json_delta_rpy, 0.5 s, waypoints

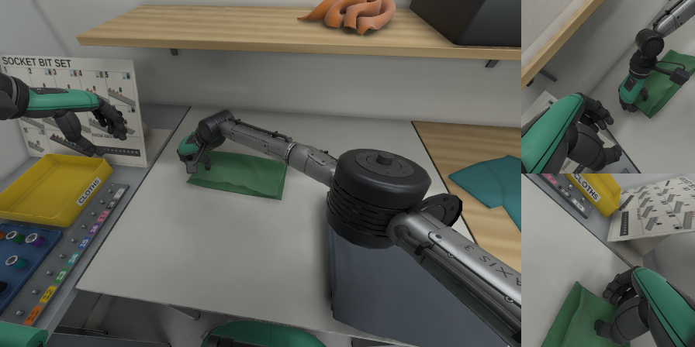R 542 265 819, 20 -1 -98, 21 98 3, 35, tips 15 22 125, 21 72 125, 4 72 126, -13 72 121, -28 73 109. L 417 366 1010, 7 -2 -100, -94 34 -8, 33, tips 15 -23 125, 21 -71 125, 4 -71 125, -12 -72 122, -27 -74 109. Base. Head 8 42. Camera 138 12 1286, 64 10 -76, 14 -99 -2

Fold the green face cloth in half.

{"right": {"position": {"x": 0.8, "y": -0.4, "z": -3.6}, "rotation": {"roll": 0.7, "pitch": 0.1, "yaw": -0.3}, "grip": 0.12, "thumb": {"thumb_x": 1.6, "thumb_y": 17.4, "thumb_z": -3.7}, "index": {"index_x": 0.0, "index_y": -9.1, "index_z": -1.4}, "middle": {"middle_x": 0.0, "middle_y": -4.8, "middle_z": -1.5}, "ring": {"ring_x": 0.0, "ring_y": -5.9, "ring_z": 0.0}, "little": {"little_x": 0.5, "little_y": -6.0, "little_z": 0.0}}, "left": {"position": {"x": 1.0, "y": -0.5, "z": 0.1}, "thumb": {"thumb_x": 0.1, "thumb_y": 0.2, "thumb_z": 0.0}, "middle": {"middle_x": 0.0, "middle_y": 0.8, "middle_z": -0.1}, "little": {"little_x": 0.0, "little_y": -0.2, "little_z": 0.0}}, "base": {"forward": 0.1, "left": 0.2, "turn_left": 0.0}, "head": {"pan": -0.1, "tilt": 0.0}}
